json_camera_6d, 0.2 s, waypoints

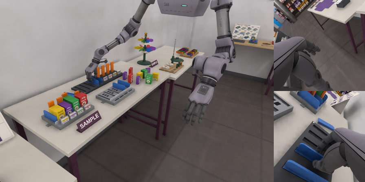R -357 -89 1430, -4 88 48, -54 38 -75, 16, tips 15 32 124, 22 63 126, 5 62 126, -11 40 66, -27 38 60. L 240 99 766, -4 88 47, 66 -33 67, 96, tips 15 12 123, 26 -105 124, 5 -106 125, -16 -106 122, -40 -102 103. Base. Camera 660, 4 -88 -47
{"right": {"position": [-0.357, -0.089, 1.430], "rotation": [0.840, 0.286, -0.460, -0.541, 0.381, -0.750], "gripper": 0.016, "thumb": [0.015, 0.032, 0.124], "index": [0.022, 0.063, 0.126], "middle": [0.005, 0.062, 0.126], "ring": [-0.011, 0.040, 0.066], "little": [-0.027, 0.038, 0.060]}, "left": {"position": [0.240, 0.099, 0.766], "rotation": [-0.748, -0.342, 0.568, 0.662, -0.331, 0.672], "gripper": 0.096, "thumb": [0.015, 0.012, 0.123], "index": [0.026, -0.105, 0.124], "middle": [0.005, -0.106, 0.125], "ring": [-0.016, -0.106, 0.122], "little": [-0.040, -0.102, 0.103]}, "base": [0.000, 0.000, 0.000]}

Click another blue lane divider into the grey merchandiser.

{"right": {"position": [-0.357, -0.090, 1.430], "rotation": [0.840, 0.287, -0.460, -0.541, 0.381, -0.750], "gripper": 0.012, "thumb": [0.015, 0.034, 0.124], "index": [0.021, 0.058, 0.125], "middle": [0.005, 0.058, 0.125], "ring": [-0.011, 0.040, 0.066], "little": [-0.027, 0.038, 0.059]}, "left": {"position": [0.240, 0.099, 0.766], "rotation": [-0.748, -0.342, 0.568, 0.662, -0.331, 0.672], "gripper": 0.096, "thumb": [0.015, 0.012, 0.123], "index": [0.026, -0.105, 0.124], "middle": [0.005, -0.106, 0.125], "ring": [-0.016, -0.106, 0.122], "little": [-0.040, -0.102, 0.103]}, "base": [0.000, 0.000, 0.000]}
